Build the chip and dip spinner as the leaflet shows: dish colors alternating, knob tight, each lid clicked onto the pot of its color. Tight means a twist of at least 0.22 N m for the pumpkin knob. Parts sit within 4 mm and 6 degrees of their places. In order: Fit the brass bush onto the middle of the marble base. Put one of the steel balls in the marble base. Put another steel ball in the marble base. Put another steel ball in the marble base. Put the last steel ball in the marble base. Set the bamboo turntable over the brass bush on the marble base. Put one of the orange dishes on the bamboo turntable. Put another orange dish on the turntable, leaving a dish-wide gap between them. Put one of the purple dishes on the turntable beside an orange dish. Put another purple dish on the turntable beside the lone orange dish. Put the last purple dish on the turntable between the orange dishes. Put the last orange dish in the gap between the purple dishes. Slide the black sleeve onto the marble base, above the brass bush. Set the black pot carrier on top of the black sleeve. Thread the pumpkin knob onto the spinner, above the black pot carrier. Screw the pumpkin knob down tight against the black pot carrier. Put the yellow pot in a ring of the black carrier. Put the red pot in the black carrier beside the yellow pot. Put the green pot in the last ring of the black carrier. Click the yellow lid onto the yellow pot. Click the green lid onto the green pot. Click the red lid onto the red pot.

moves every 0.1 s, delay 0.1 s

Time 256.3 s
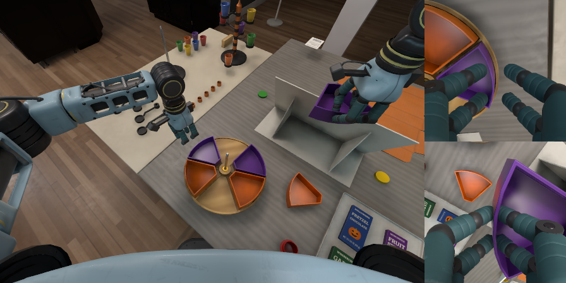C557 R573577317502600503512497599000t518493629i519506630m481506631r481493630e623546262 L475621335506600499441505580016t518516631i519484631m481484631r481516631e409563296 E500557

R421499460501504501500e477493541 L438450468504522495500
R421500460500504501500e469489548 L439450468504522495500
R421499460501504501500 L439450468503522494500
R421499460501505500500 L439449468503522494500
R421499460501505500500 L439450468502522494500
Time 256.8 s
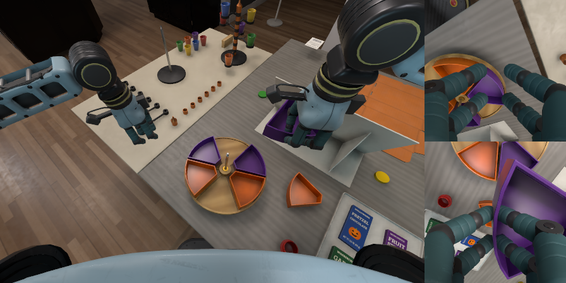C557 R542577302502600504517495598000t518493629i519506630m481506631r481493630e614543278 L452601324515599503467502594016t518516631i519484631m481484631r481516631e386554277 E500557

R421501460501505500500t500525485i500459460 L440451469502522494500
R421503460501504501500 L444453471502521493500
R428517463501504501500 L452460475501518494500
R437534468 L462467479501515495500
R457556476500502501500e452515518 L475478486
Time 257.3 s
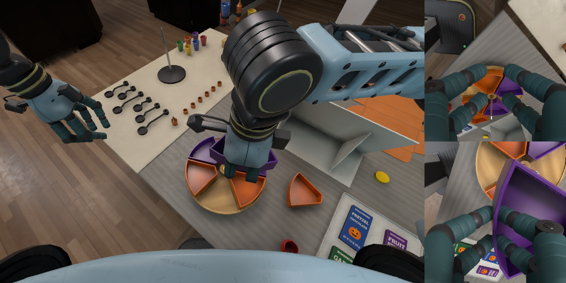C557 R512579288504600506523493597000t518493630i519506630m481506631r481493630e587536299 L430583313524597501494500600017t518516631i519484631m481484631r481516631e375547253 E500557

R476571486e473527511
R491581493e489532506
R498584496e494538503 L501498498499501500500e500500501
R500584497e494540501
R500581497e496539500 L500499498
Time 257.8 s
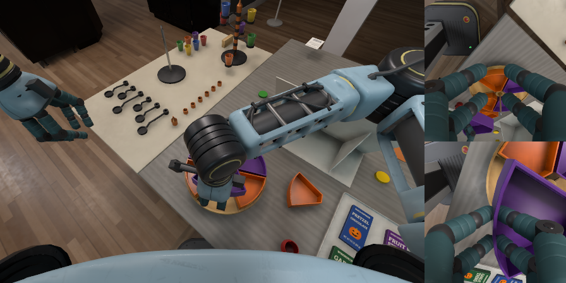C557 R503608284504600505525494597000t519493630i519506630m481506631r481493630e574545304 L425578310526597500500500600016t518516631i519484631m481484631r481516631e374546247 E500557

R501570497
R502557498
R502537498
R502520499501500501500
hold
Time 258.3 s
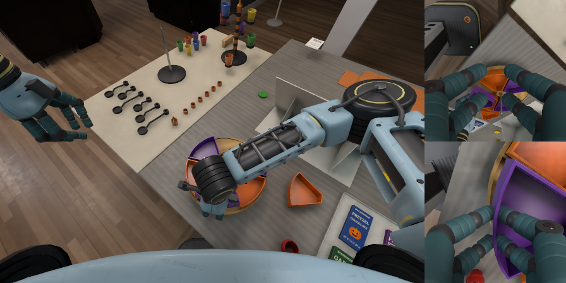C557 R503632283504600505525494597000t519493630i519506630m481506631r481493630e572558304 L425579310526597499500501600016t518516631i519484631m481484631r481516631e374546247 E500557

hold
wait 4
L503499499
L504499499
hold
hold
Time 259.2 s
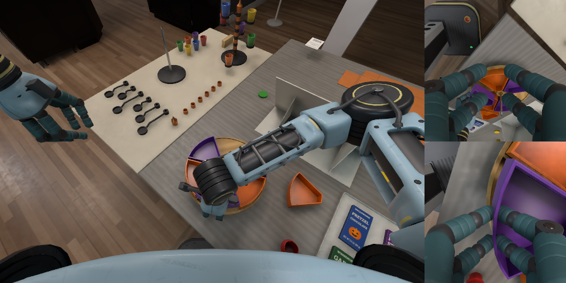C557 R503633283503600506525494597000t519493630i519506630m481506631r481493630e572560304 L425579310526597499500501600016t518516631i519484631m481484631r481516631e374546247 E500557

hold
hold
R501505499501501499500
R501510500501502499500 L501499499
R502518500501502499500
R501523500
